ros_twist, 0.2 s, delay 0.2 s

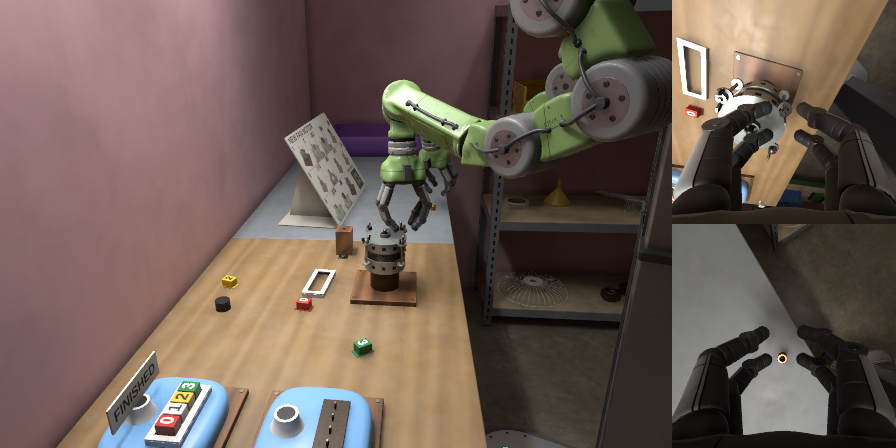R 477 -452 68, -5 -34 -94, -99 13 0, 30, tips 18 -23 146, 18 23 146, -18 23 146, -18 -23 146. L 377 59 151, -7 9 -99, -82 -58 0, 26, tips 18 21 146, 18 -21 147, -18 -21 147, -18 21 146. Base. Camera -29 1008 563, 48 -79 -37, -86 -51 -4

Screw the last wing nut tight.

right_twist: {linear: {x: 0.000, y: 0.000, z: 0.000}, angular: {x: 0.00, y: 0.00, z: 0.00}}
right_gripper: {position: 0.030}
right_thumb: {thumb_x: 0.000, thumb_y: 0.000, thumb_z: 0.000}
right_index: {index_x: 0.000, index_y: 0.000, index_z: 0.000}
right_middle: {middle_x: 0.000, middle_y: 0.000, middle_z: 0.000}
right_ring: {ring_x: 0.000, ring_y: 0.000, ring_z: 0.000}
left_twist: {linear: {x: -0.002, y: -0.012, z: -0.002}, angular: {x: 0.00, y: -0.02, z: 2.20}}
left_gripper: {position: 0.027}
left_thumb: {thumb_x: 0.000, thumb_y: 0.000, thumb_z: 0.000}
left_index: {index_x: 0.000, index_y: 0.000, index_z: 0.000}
left_middle: {middle_x: 0.000, middle_y: 0.000, middle_z: 0.000}
left_ring: {ring_x: 0.000, ring_y: 0.000, ring_z: 0.000}
cmd_vel: {linear: {x: 0.000, y: 0.000}, angular: {z: 0.00}}
